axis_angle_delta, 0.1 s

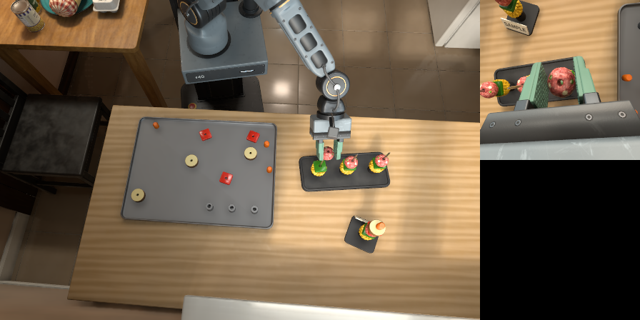R 579 296 1029, 71 -5 -70, -7 -100 0, 34. Camera 882 50 1865, -35 1 -94, 12 99 -4

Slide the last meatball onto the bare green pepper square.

position: 0.0 0.0 -0.5; gripper: 2.9
